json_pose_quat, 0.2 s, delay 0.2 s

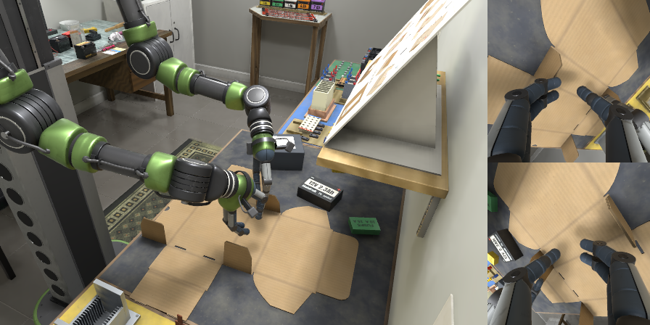R 601 -38 90, 22 31 -93, -52 -77 -38, 29, tips 0 -21 145, 12 25 148, -12 24 148. L 594 73 99, 18 -29 -94, 49 -81 34, 25, tips 0 21 146, 12 -20 146, -12 -22 147. Base. Camera 814 -630 691, -30 77 -57, 92 39 3
{"right": {"position": [0.601, -0.038, 0.090], "rotation": [0.182, -0.938, 0.287, -0.060], "gripper": 0.029, "thumb": [0.000, -0.021, 0.145], "index": [0.012, 0.025, 0.148], "middle": [-0.012, 0.024, 0.148]}, "left": {"position": [0.594, 0.073, 0.099], "rotation": [0.164, 0.949, 0.264, 0.048], "gripper": 0.025, "thumb": [0.000, 0.021, 0.146], "index": [0.012, -0.020, 0.146], "middle": [-0.012, -0.022, 0.147]}, "base": [0.000, 0.000, 0.000]}

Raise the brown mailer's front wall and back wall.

{"right": {"position": [0.528, -0.069, 0.106], "rotation": [0.152, -0.955, 0.206, -0.151], "gripper": 0.025, "thumb": [0.000, -0.021, 0.146], "index": [0.012, 0.021, 0.147], "middle": [-0.012, 0.021, 0.147]}, "left": {"position": [0.604, 0.090, 0.117], "rotation": [0.075, 0.989, 0.124, -0.002], "gripper": 0.024, "thumb": [0.000, 0.022, 0.145], "index": [0.012, -0.021, 0.147], "middle": [-0.012, -0.020, 0.147]}}
